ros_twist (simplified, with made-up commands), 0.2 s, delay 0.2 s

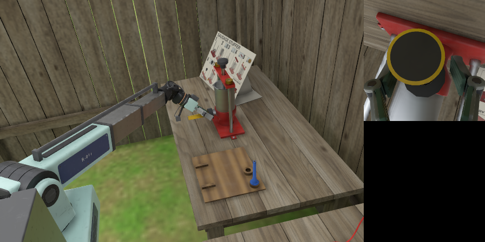R 665 -606 64, -23 -72 -65, 94 1 -34, 68. Base. Camera -569 -367 936, 82 -7 -57, -17 -98 -13

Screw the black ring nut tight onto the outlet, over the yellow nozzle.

twist: {linear: {x: -0.008, y: -0.002, z: 0.012}, angular: {x: 0.01, y: 1.56, z: 0.00}}
gripper: {position: 0.068}
cmd_vel: {linear: {x: 0.000, y: 0.000}, angular: {z: 0.00}}
